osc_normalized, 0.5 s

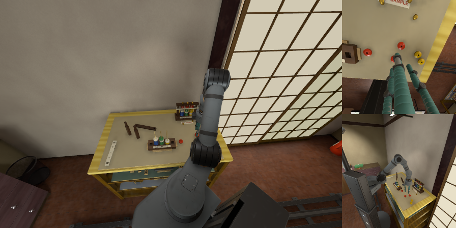R 304 -418 119, 0 1 -100, 29 -96 -1, 48. Base. Camera 2 115 866, 54 -46 -70, -65 -76 0

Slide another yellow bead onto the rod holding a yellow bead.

[-0.259, -0.463, -0.313, 0.005, 0.011, 0.040, 0.25, 0.000, 0.000, 0.000]
